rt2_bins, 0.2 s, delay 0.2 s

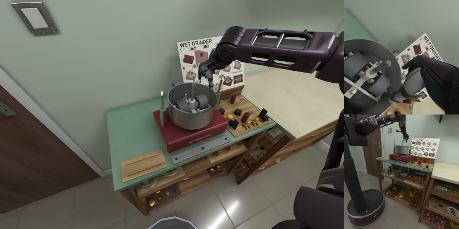R 572 -209 1094, 4 -15 -99, 97 24 1, 52, tips 12 -4 104, 12 83 106, 5 37 63, -8 34 55, -18 33 50. Base. Head -8 46. Camera 131 -14 1390, 69 -9 -72, -14 -99 0

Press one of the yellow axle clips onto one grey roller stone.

0 115 96 123 131 126 97 182 128 135 128 128 123 128 128 128 128 128 128 128 128 128 128 128 128 128 128 128
